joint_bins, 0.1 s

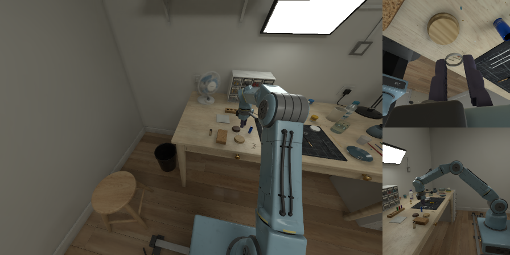R joints -1 43 3 74 -33 82 -70, 653 4 117, -9 -12 -99, 81 -59 0, 21. Torso joints 394. Base. Camera 22 200 628, 73 14 -67, 19 -98 0

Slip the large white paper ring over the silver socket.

120 130 129 125 124 133 126 56 128 128 128 128
